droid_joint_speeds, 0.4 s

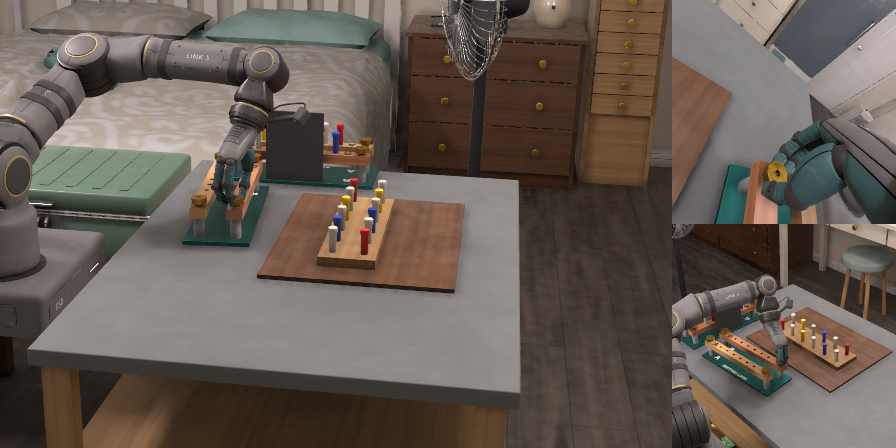R joints 105 -59 95 85 23 98 103, 432 93 80, 0 0 -100, -40 -92 0, 18, tips 12 23 104, 18 55 105, 3 53 105. Torso joints 364. Base. Camera 834 -1588 662, -13 93 -34, 99 15 2

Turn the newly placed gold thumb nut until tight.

[-0.96, 0.55, -0.30, 0.97, -0.41, -1.47, -1.33, 0.70, -0.002, -0.025, 0.003, 0.000, 0.014, 0.002, 0.000, 0.008, 0.000, 0.001, 0.000, 0.000, 0.000]
